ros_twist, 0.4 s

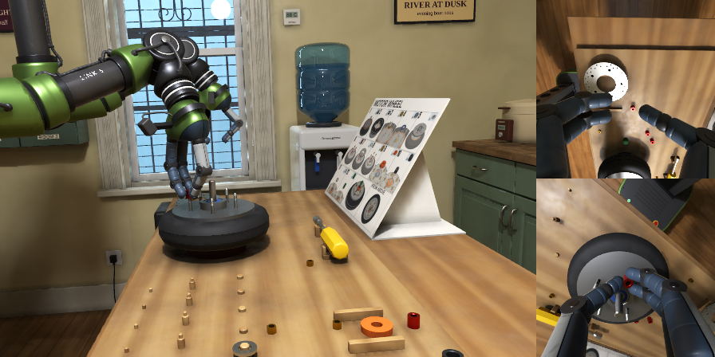R 407 -27 130, -3 3 -100, -65 76 5, 3, tips 0 -11 145, 12 9 146, -12 11 146. L 443 361 169, 0 0 -100, 100 -7 0, 30, tips 0 24 129, 12 -23 131, -12 -23 131. Base. Camera 486 -800 284, 7 98 -18, 100 -8 -4

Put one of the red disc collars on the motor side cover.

right_twist: {linear: {x: 0.000, y: 0.000, z: -0.036}, angular: {x: 0.00, y: 0.00, z: 0.00}}
right_gripper: {position: 0.000}
right_thumb: {thumb_x: 0.000, thumb_y: 0.000, thumb_z: 0.000}
right_index: {index_x: 0.000, index_y: 0.000, index_z: 0.000}
right_middle: {middle_x: 0.000, middle_y: 0.000, middle_z: 0.000}
left_twist: {linear: {x: 0.000, y: 0.000, z: 0.000}, angular: {x: 0.00, y: 0.00, z: 0.00}}
left_gripper: {position: 0.031}
left_thumb: {thumb_x: 0.000, thumb_y: 0.000, thumb_z: 0.000}
left_index: {index_x: 0.000, index_y: 0.000, index_z: 0.000}
left_middle: {middle_x: 0.000, middle_y: 0.000, middle_z: 0.000}
cmd_vel: {linear: {x: 0.000, y: 0.000}, angular: {z: 0.000}}
